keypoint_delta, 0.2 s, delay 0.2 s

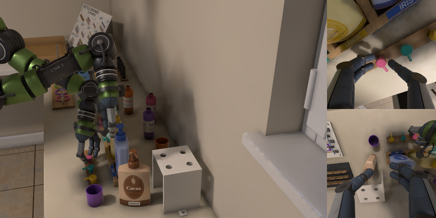R -154 571 1000, 0 100 0, -26 0 97, 36, tips 0 -27 146, 12 26 147, -12 26 146. L -262 777 1156, 2 100 4, -35 5 -93, 29, tips 0 23 145, 12 -23 146, -12 -24 146. Base. Camera 812, 0 45 89, 100 0 0

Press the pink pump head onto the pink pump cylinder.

R500500500501500496499500505t500498500i500502500m500502500 L499502500503500505499501497t500498501i500503501m500504501 B500500500
